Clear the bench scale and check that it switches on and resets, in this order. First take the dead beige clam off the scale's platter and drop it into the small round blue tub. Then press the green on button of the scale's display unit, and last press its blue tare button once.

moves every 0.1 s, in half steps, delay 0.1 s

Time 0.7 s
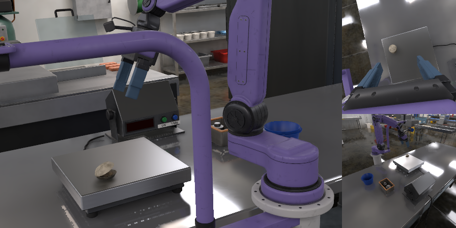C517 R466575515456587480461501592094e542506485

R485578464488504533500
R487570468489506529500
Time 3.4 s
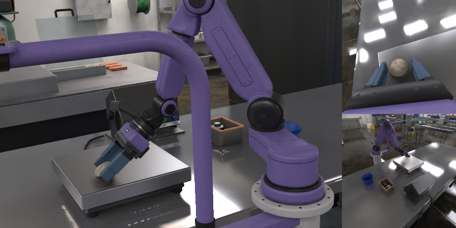C517 R451614500428564474467500594044e516515506

R500500500500500500490
R500500500500500500490
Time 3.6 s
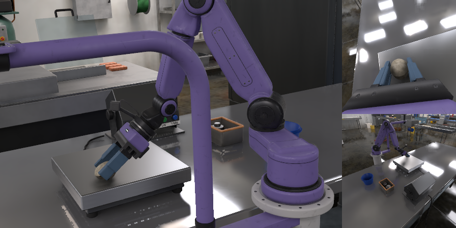C517 R451614500428564474467500594043e516515506

R500500500500500500490
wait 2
R508486509500506500500
R517472521500510500500e548484494
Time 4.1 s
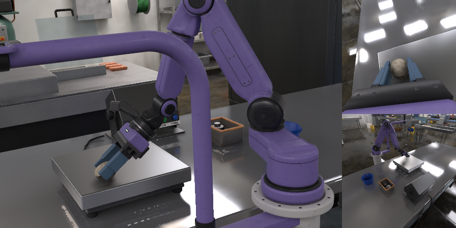C517 R451614500427564475467500595043e518515505

R533462542500518500500e577482497
R549456561500524500500e595480497
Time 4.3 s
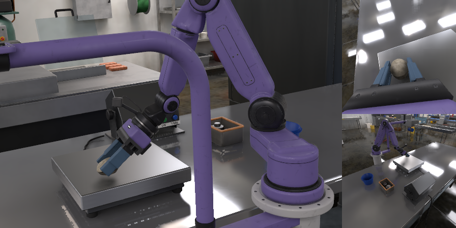C517 R454610503426564479472500596043e526513505

R560466576500526500500e592486502
R568480582500528500500e579492507
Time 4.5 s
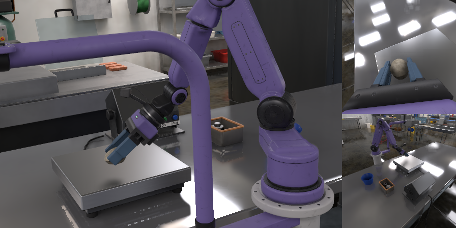C517 R458606509425564484480500598043e532511505

R570488586500528500500e567494507
R573492587500528500500e559496509
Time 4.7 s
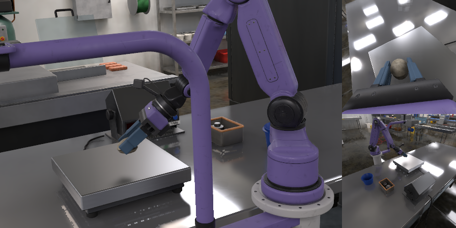C517 R466604518424564492490500600043e541510506

R573494587500528500500e553498508
R575494587500528500500
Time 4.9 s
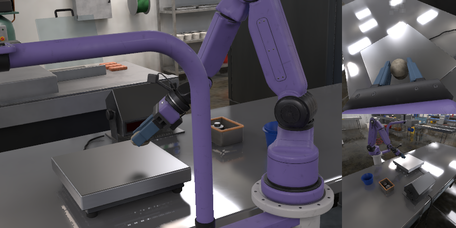C517 R476603530423564503504500600043e551510507

R580494582500526500500
R586496574500526500500
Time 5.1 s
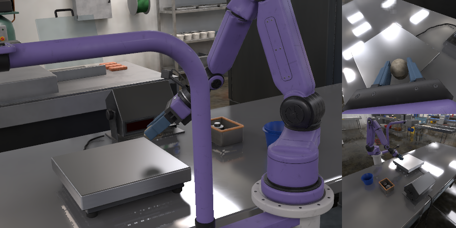C517 R484602540424564510514501599043e556510508

R589500568502524500500
R592502563502522500500e534496505
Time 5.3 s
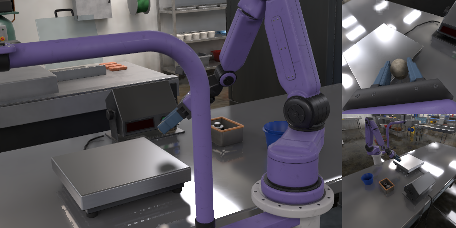C517 R492602546425564516521501598043e558509508

R597502558500522498500e532494506
R598504552500522498500e533496503
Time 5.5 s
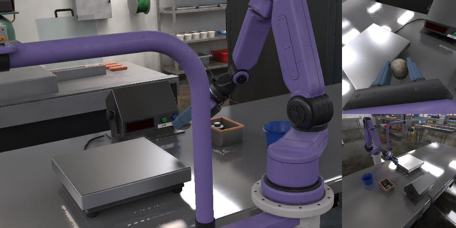C517 R502602553426564523530500595043e562509509

R602506549500528500500e531498504
R605508546500534500500e529498500
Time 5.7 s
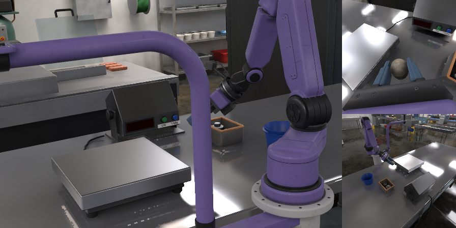C517 R513602559429564529538500593043e566509509

R605508544500536500500e527498501
R606508542500534500500e527500503
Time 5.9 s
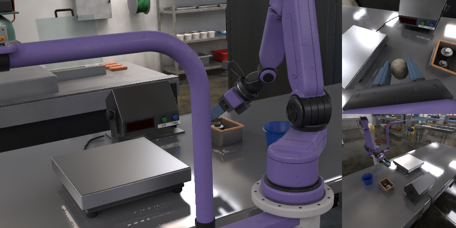C517 R528604565434564540552501585043e571508510

R608508537500534498500e528502507
R609510535500532498500e526502509
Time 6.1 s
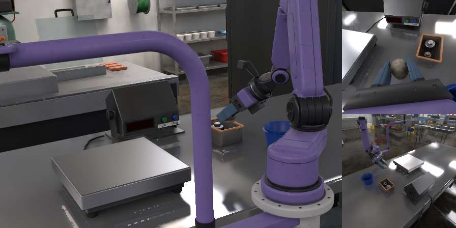C517 R540604570440564548563501578043e575509510

R610510531500532498500e527504515
R610510529500530500500e528506517
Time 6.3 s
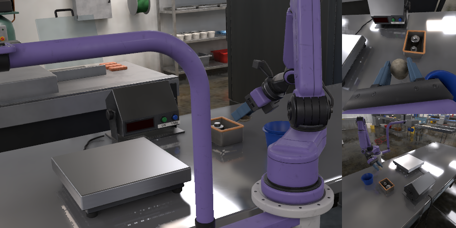C517 R552605574446564555572501570043e578509512

R608510527502528500500e532508518
R601510525500526498500e534510516
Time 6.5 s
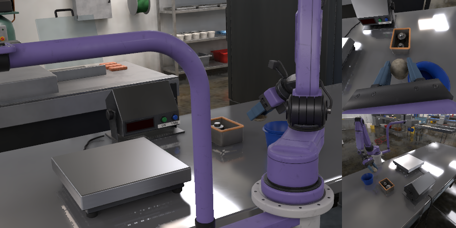C517 R562606576451564559578501563043e580510513

R577508519500520498500
R547506513500514500500
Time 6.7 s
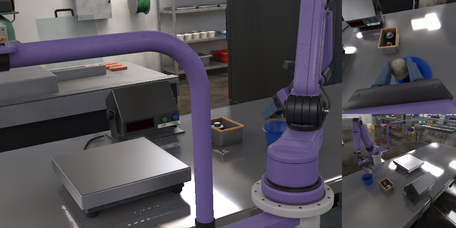C517 R575608579459564565585500553043e585511515

R524502505
hold
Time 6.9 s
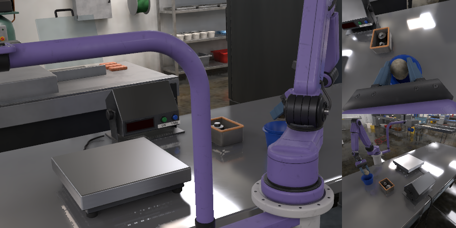C517 R579608580461564567587501550043e586512516

hold
hold
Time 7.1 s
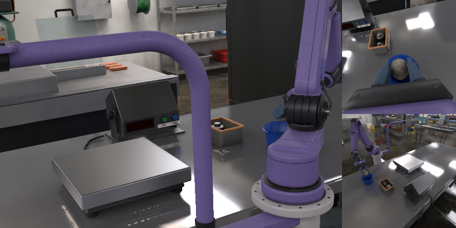C517 R580608580462564567587500550043e586512516

hold
hold
R498500500
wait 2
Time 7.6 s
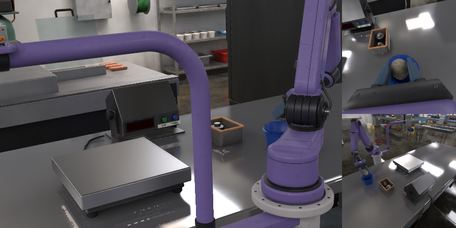C517 R580608580461564567587500550043e586512516

hold
R498508502
R498516502
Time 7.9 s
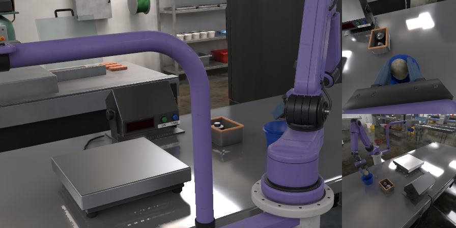C517 R579609581461564567587501550043e586512516

R497526505
R495534507500500500513
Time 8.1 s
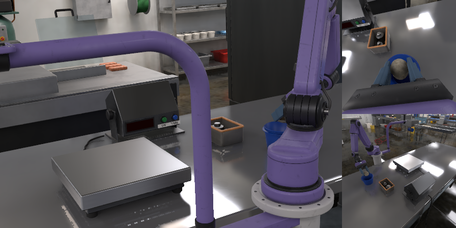C517 R579612581461564567587501550043e588513519

R497528507
R499518504
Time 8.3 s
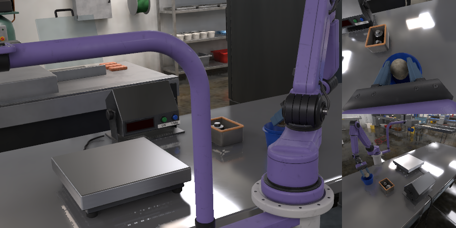C517 R579614582461564566587501550043e588515522

R498510502
hold
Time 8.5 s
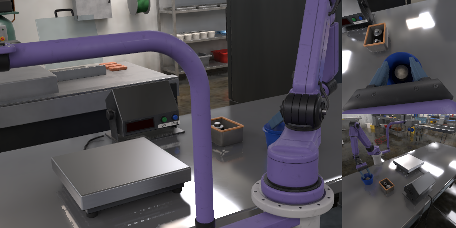C517 R578616582461564566587501550056e589516524

hold
hold
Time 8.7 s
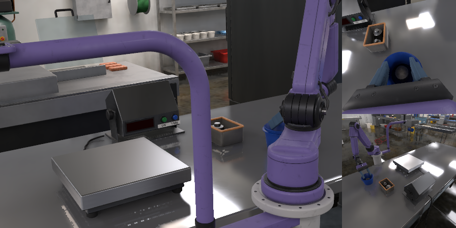C517 R578616582461564567587500550056e589516524

hold
hold
R502500500
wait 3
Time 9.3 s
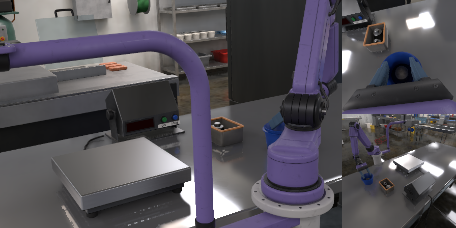C517 R579616582461564566587500550056e589516524

R494484501
R484468503502502500494
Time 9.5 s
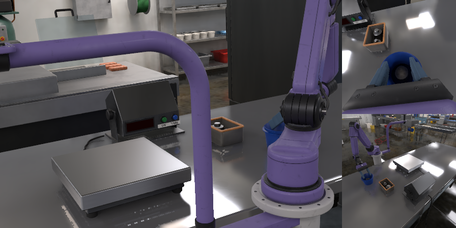C517 R579616582461564566587501550056e589516524

R457460509
R429458514502500502484
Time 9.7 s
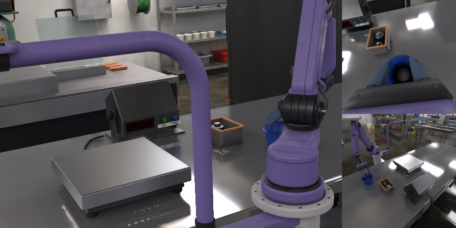C517 R576612583462563567587500549056e586514521

R410474518
R400494518502502502475
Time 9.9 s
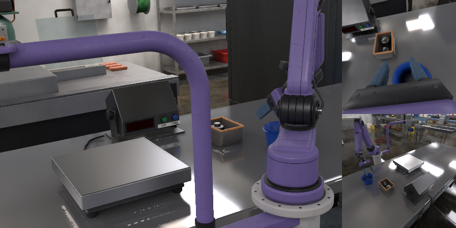C517 R567607584462563568587500549043e579511518

R394502519502502502500
R394502519504500501490
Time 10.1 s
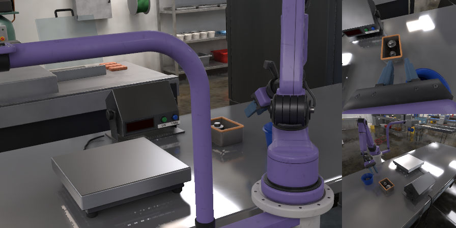C517 R555607586462562569587500548031e572511519

R394504519504500501500
R394504519502502502490
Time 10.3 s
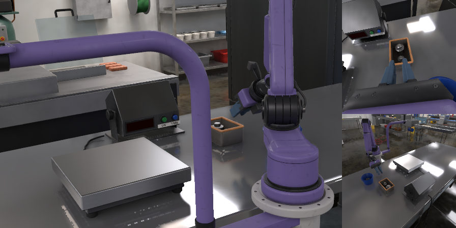C517 R540608589462561570588500548021e560511522

R394504519502502502500
R396506519503500504489
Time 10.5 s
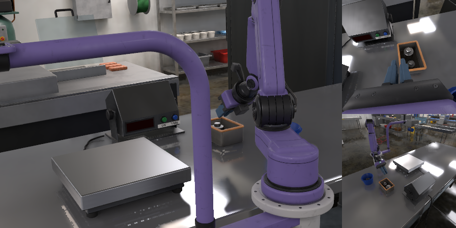C517 R528608591462560571588500548011e551512524

R397510527503500504500
R401514534504500501500e415526523
